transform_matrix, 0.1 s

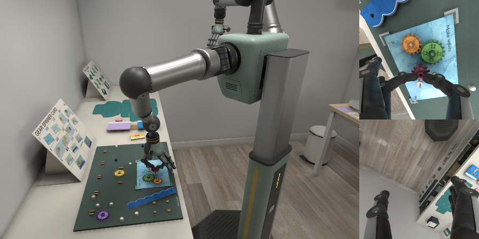R 557 -404 488, 0 0 -100, 0 100 0, 126, tips 0 -75 145, 23 74 147, 0 74 147, -23 74 147. L 234 410 46, -5 -3 -100, 82 57 -6, 8, tips 0 16 129, 23 -83 143, 0 -9 131, -23 -83 143. Base. Camera -521 988 744, 65 -63 -42, -69 -72 1
right matrix: -1.000 0.000 -0.002 0.557 0.000 1.000 0.000 -0.404 0.002 0.000 -1.000 0.488; gripper: 0.126; thumb: 0.000 -0.075 0.145; index: 0.023 0.074 0.147; middle: 0.000 0.074 0.147; ring: -0.023 0.074 0.147
left matrix: -0.574 0.817 -0.048 0.234 0.819 0.574 -0.032 0.410 0.002 -0.058 -0.998 0.046; gripper: 0.008; thumb: 0.000 0.016 0.129; index: 0.023 -0.083 0.143; middle: 0.000 -0.009 0.131; ring: -0.023 -0.083 0.143
base: 0.000 0.000 0.000

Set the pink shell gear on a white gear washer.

right matrix: -1.000 0.000 -0.002 0.557 0.000 1.000 0.001 -0.404 0.002 0.001 -1.000 0.487
left matrix: -0.644 0.764 -0.046 0.235 0.765 0.643 -0.037 0.410 0.002 -0.059 -0.998 0.044; gripper: 0.000; thumb: 0.000 0.012 0.127; index: 0.023 -0.083 0.142; middle: 0.000 -0.004 0.128
